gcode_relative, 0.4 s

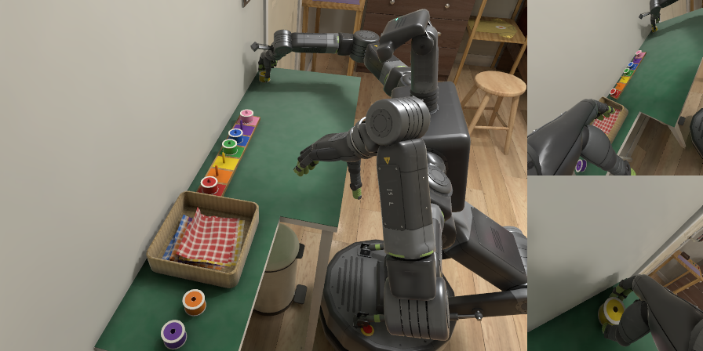R 627 -531 844, 14 0 -99, 48 -88 7, 41, tips 15 18 124, 24 73 125, 6 75 125, -10 40 59, -21 40 53. L 287 334 1083, 0 0 -100, -86 52 0, 96, tips 15 12 123, 21 -106 124, 4 -106 125, -13 -107 122, -28 -104 102. Base. Camera 290 914 1598, 17 -73 -67, -97 -23 -1

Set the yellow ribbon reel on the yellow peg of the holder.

T1 G91 G1 X-2.2 Y0.4 Z29.9 A0.0 B0.0 C0.0 S25.9
T1 M100 (ring) -0.9 1.6 -1.9
T1 M100 (little) -0.4 1.1 -1.2
